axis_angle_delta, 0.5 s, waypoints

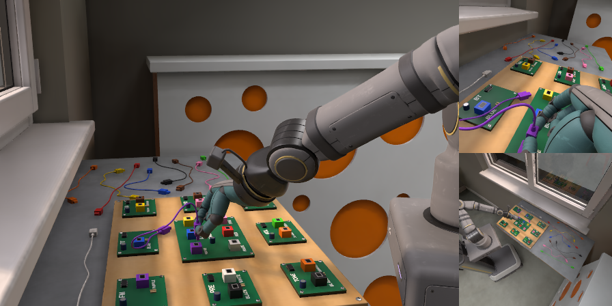R 464 85 853, 55 18 -81, 33 -94 2, 3, tips 14 28 90, 15 49 91, 5 37 53. Base. Camera 261 772 1133, 21 -95 -22, -98 -21 -1

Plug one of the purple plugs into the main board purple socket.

position: 0.2 0.2 -0.7; rotation: -0.40 -0.31 0.86 2.3; gripper: 0.0; thumb: 0.0 0.3 -0.1; index: 0.1 -0.3 -0.1; middle: 0.0 0.0 0.0
